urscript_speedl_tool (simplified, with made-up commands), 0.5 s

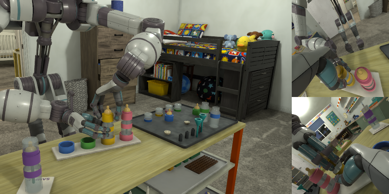R -152 434 1036, 96 25 8, 9 0 -100, 42, tips 21 26 153, 30 88 154, 6 89 154. L -141 375 1040, 1 100 1, 89 -1 -45, 55, tips 22 -20 153, 30 -96 154, 6 -96 155. Base. Camera 509, 1 27 96, 100 -4 0

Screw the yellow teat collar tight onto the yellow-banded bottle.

right: speedl(in_tool([0.000, 0.000, 0.000, 0.00, 0.00, 0.00]), a=5)
right: rq_move(195)
right: set_thumb([0.000, 0.000, 0.000])
right: set_index([0.000, 0.000, 0.000])
right: set_middle([0.000, 0.000, 0.000])
left: speedl(in_tool([-0.002, -0.008, -0.001, -0.01, 0.01, -1.78]), a=5)
left: rq_move(138)
left: set_thumb([0.000, 0.000, 0.000])
left: set_index([0.000, 0.000, 0.000])
left: set_middle([0.000, 0.000, 0.000])
set_base([0.000, 0.000, 0.000])
